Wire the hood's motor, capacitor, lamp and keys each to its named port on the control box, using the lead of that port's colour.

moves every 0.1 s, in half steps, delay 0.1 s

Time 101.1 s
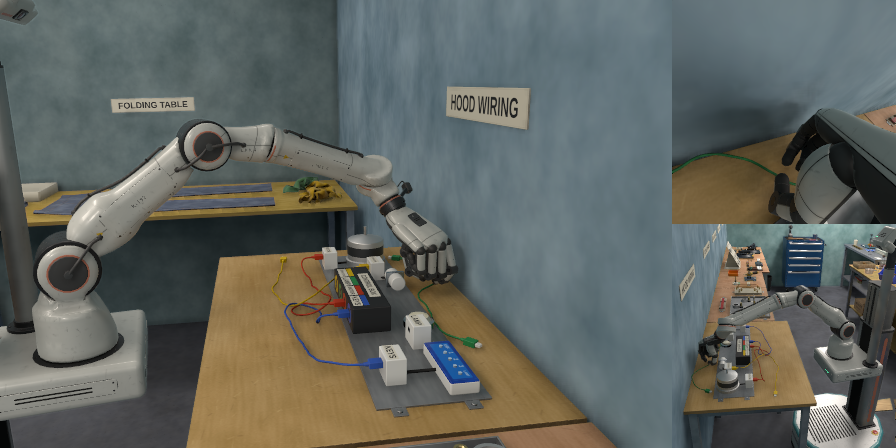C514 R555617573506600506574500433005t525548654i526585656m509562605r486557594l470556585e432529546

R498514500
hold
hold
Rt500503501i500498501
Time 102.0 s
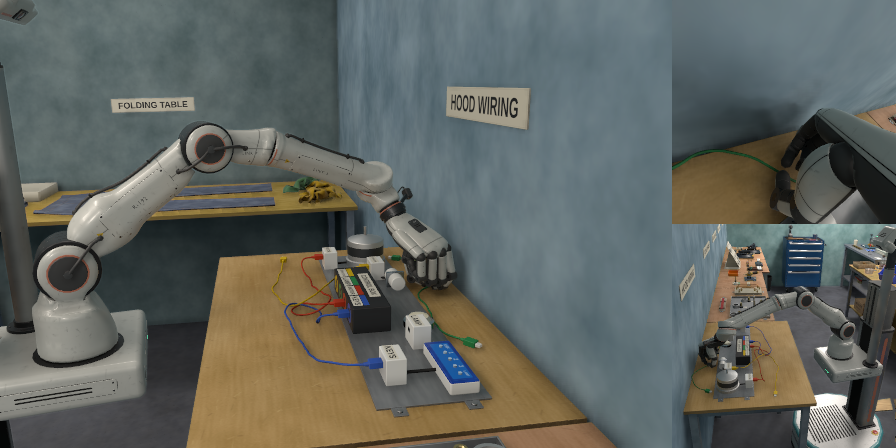C514 R555619573506600506574500433000t524553654i526580656m509561605r486557594l470556585e432530546

Ri500496501
Rt500503501i500496501
Rt500503501i500496501
Rt500504500i501496500
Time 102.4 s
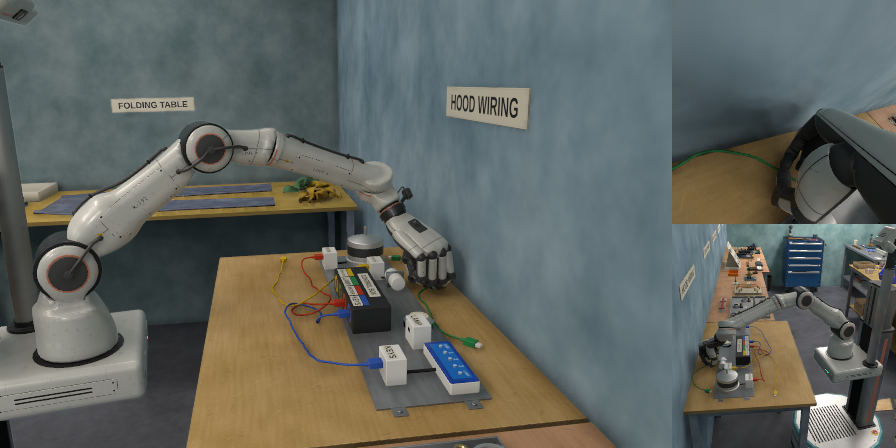C514 R555619573506600506574500433000t524557655i526576657m509561605r486557594l470556585e432530546

Rt500504500i501495500
Rt500505500i501495499
Rt500502499i500498499l500500499
Rt500505497i500495497m500500496r500500496l501500496
hold
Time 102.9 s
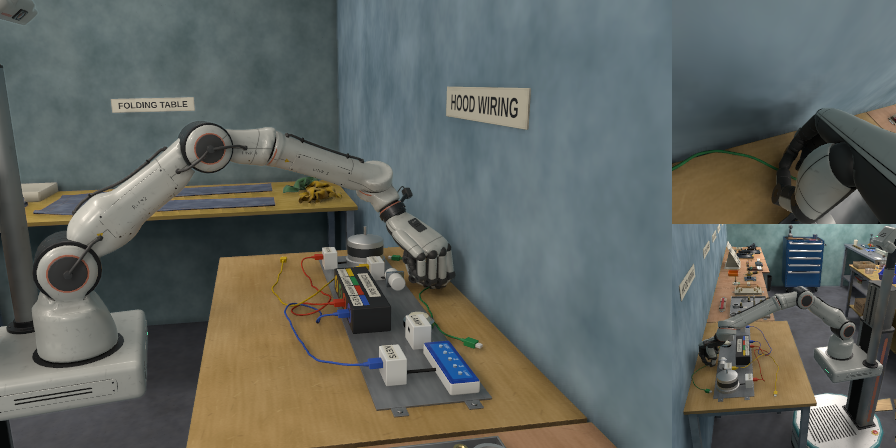C514 R555619573506600506574500433000t524558655i526575657m509562604r486557593l470556583e432530546

Rm500500495r500500496l501501496
Ri501495498m500500495r500500496l501501496
Rr500500496
Rm500500496r500501496l500501497
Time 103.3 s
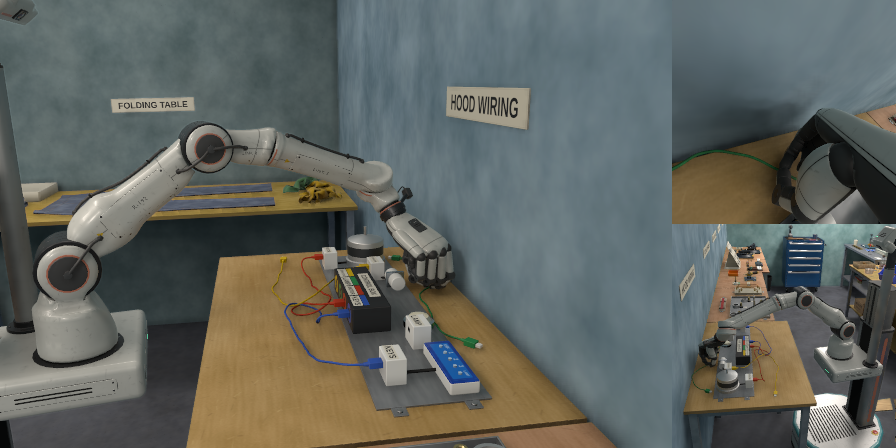C514 R555619573506600506574500433000t524558655i527575657m509562597r486557587l470557578e432530546

Rt501507497i501493497m500500496r499501497l500501497
R498500500t501512494i502488494m500501497r499502498
R498494500t503518490i504483489m500501498r499502498
R496488499t503519489i504482488m500501497r500502497l500501498
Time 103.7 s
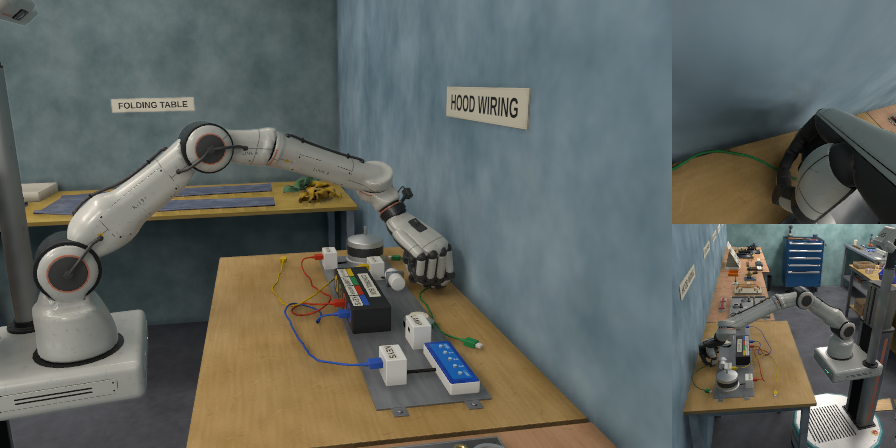C514 R555619573506600506574500433000t524558655i526574657m509563593r486559583l470558575e432530546

R498480500i504482488m500501497l500501498
R498476498t503519489m500501497r500501497l500501498
R498476498r499502498
R498476498
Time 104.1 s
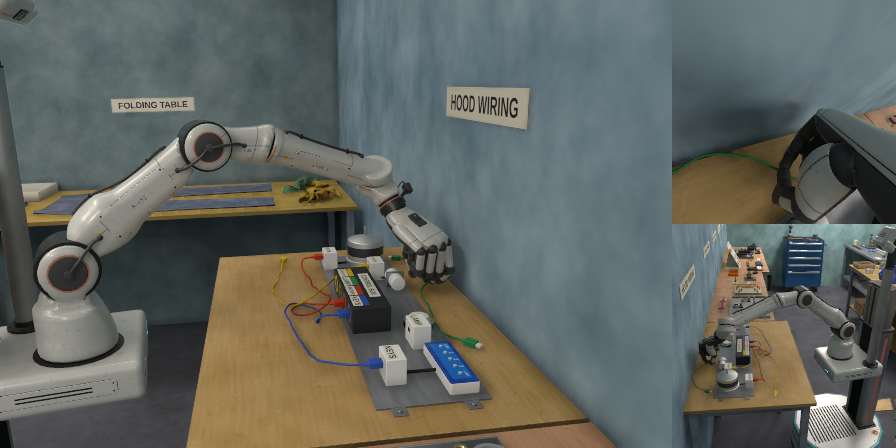C514 R555615573506600506574500433000t524558655i526574657m509564590r486560580l469559573e431528545

R498476498
R498484498
Rr500500499
hold
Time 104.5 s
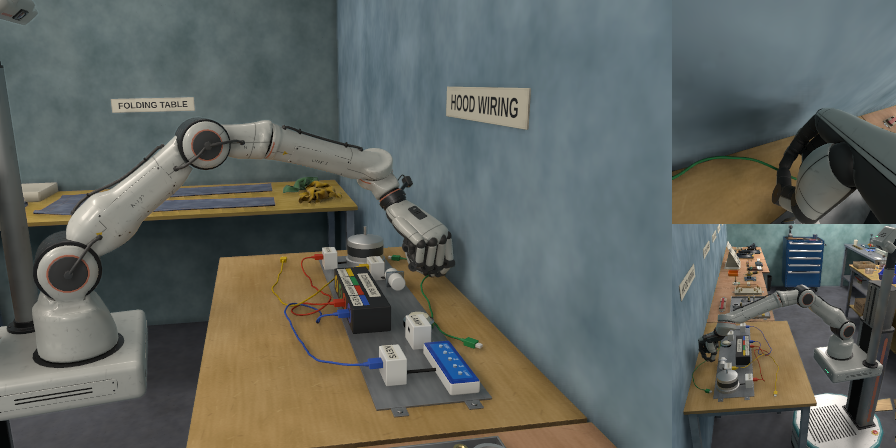C514 R554612573506600506574500433000t524558655i526574657m510564589r485561580l469559573e431528545

hold
R488490498
R472480495
R455466492500500500500
R441460490
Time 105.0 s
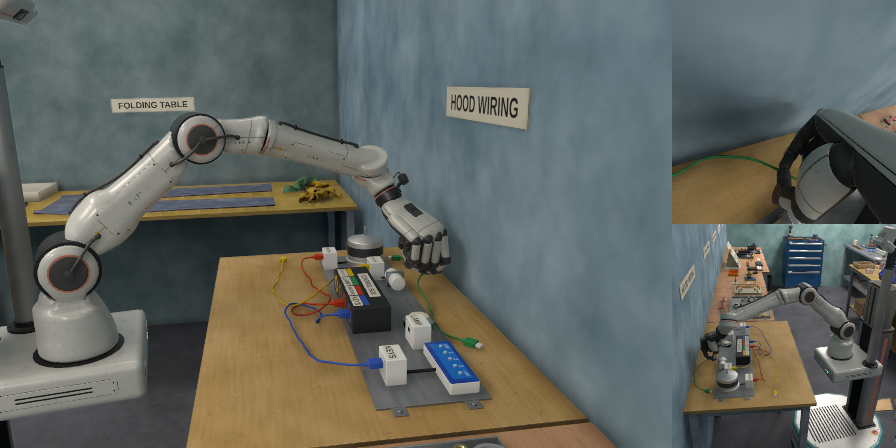C514 R549608572506600506574500433000t524558655i526574657m510564589r486561580l469559573e426522544

R429452488
R423446487
R423440489
R425438489
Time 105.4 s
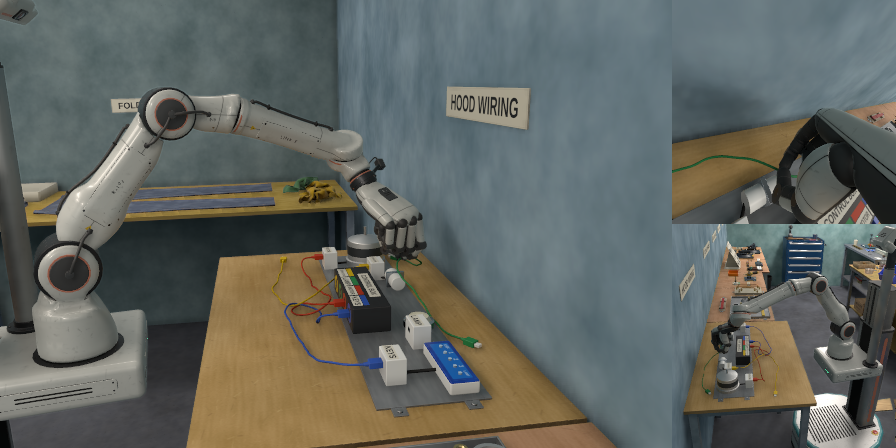C514 R533597570507600507574499433000t524558655i526574657m510564589r486561580l469559573e411509539

R427436488
R431432488
R445422491
R461412493495498503500
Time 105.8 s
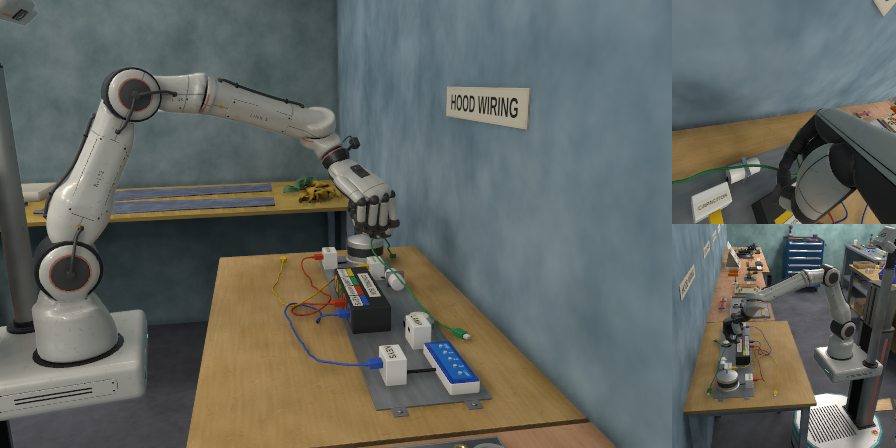C514 R519582568507600507574499433000t524558655i526574657m510564589r486561580l469559573e397501533

R478408496
R486406498497500504500
R490400498498500502500
R490400498
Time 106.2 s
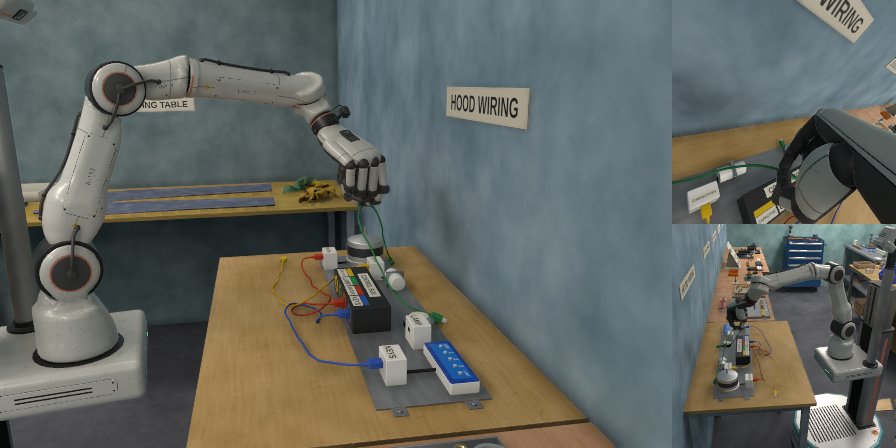C514 R515561567506600504575498433000t524558655i526574657m510564589r486561580l469559573e394500531

R490402498
R490406496502500502500
R490402496504500501500
R491402492507500497500
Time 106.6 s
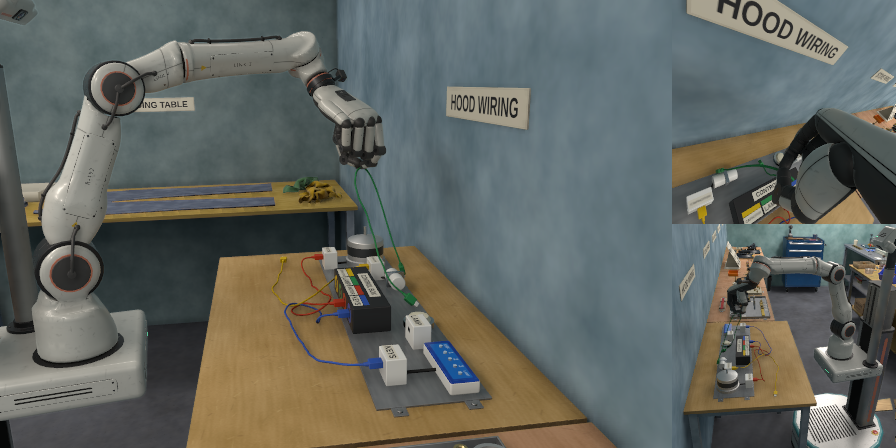C514 R513540567506600505574499433000t524558655i526574657m510564589r486561580l469559573e394500531

R491400482508500491500
R491404472508500487500
R486418451508502489500
R483436432506504491500
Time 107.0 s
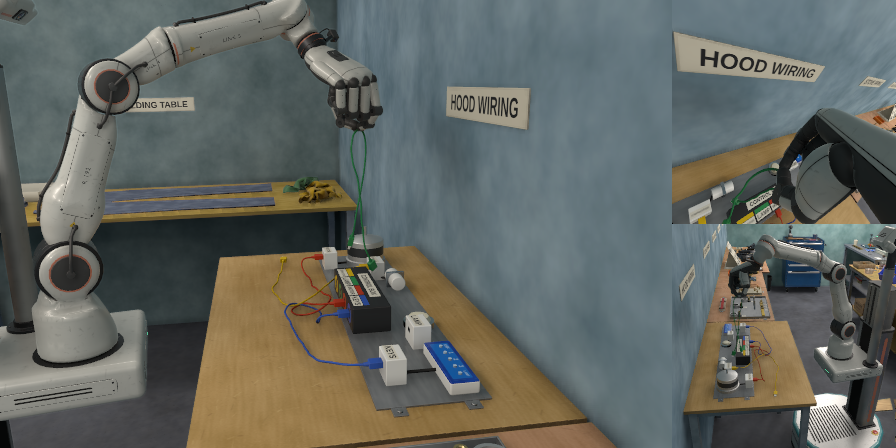C514 R511520561514598511574497433000t524558655i526574657m510564589r486561580l469559573e390498528

R480460415503506494500
R477480405498510498500
R476492401498512500500
R476496401498512502500
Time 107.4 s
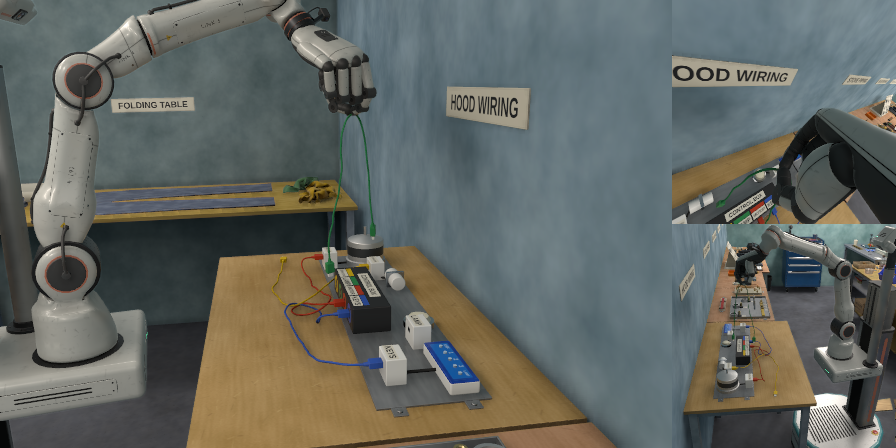C514 R507515541517598511569496428000t524558655i526574657m510564589r486561580l469559573e381495521

R474498400498514502500
R476498401498516502500
R476498403498514502500
R477498399495516503500
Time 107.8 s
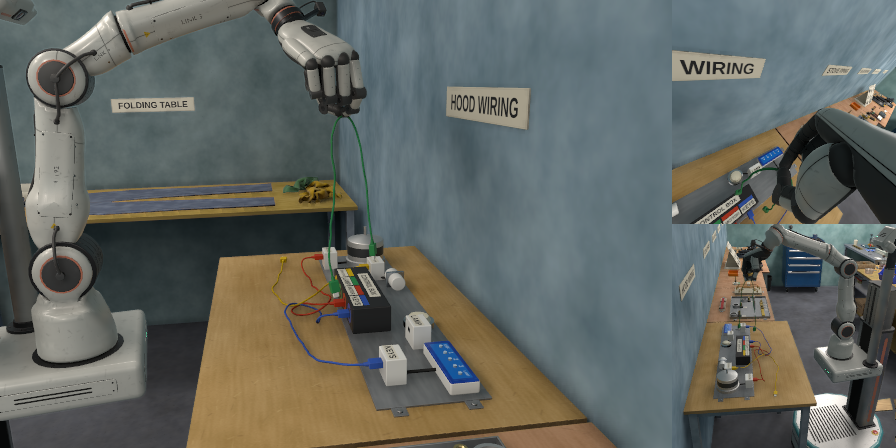C514 R502514519517598509562497421000t524558655i526574657m510564589r486561580l469559573e374494517

R476498403496516501500
R478500403498516502500
R476500403498518502500
R476500401498518502500
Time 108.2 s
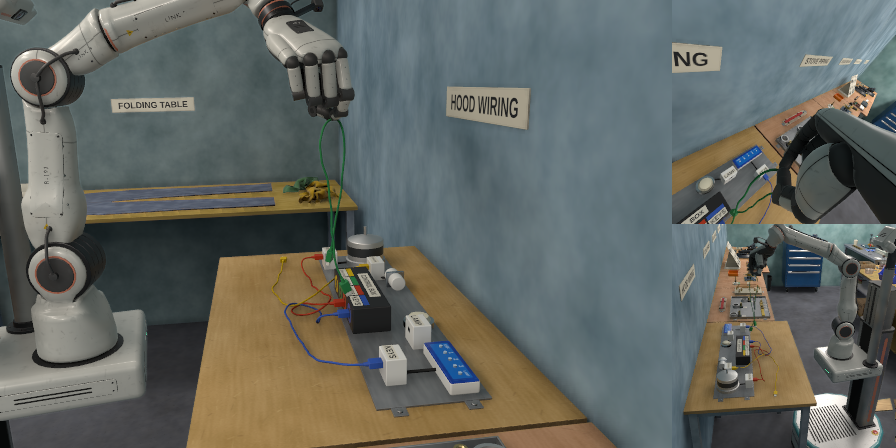C514 R496514498517598506552497414000t524558655i526574657m510564589r486561580l469559573e370494516

R478500403496518501500
R476502401496518501500
R476508403498518502500
R476512403497518504500
